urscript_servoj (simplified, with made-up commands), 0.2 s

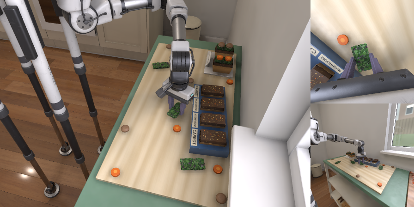R joints -32 92 101 122 94 80 36, 603 -188 851, 0 0 -100, -82 57 0, 39. Torso joints 654. Base. Camera 547 -846 1545, -3 70 -71, 100 4 0
servoj([-0.5667, 1.6118, 1.7624, 2.1214, 1.6404, 1.3881, 0.6246])
rq_move(164)
set_torso([0.654])
set_base([0.000, 0.000, 0.0000])

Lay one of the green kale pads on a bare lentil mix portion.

servoj([-0.5969, 1.6660, 1.6822, 2.1028, 1.5399, 1.4287, 0.8848])
rq_move(166)
set_base([0.000, 0.000, -0.0001])
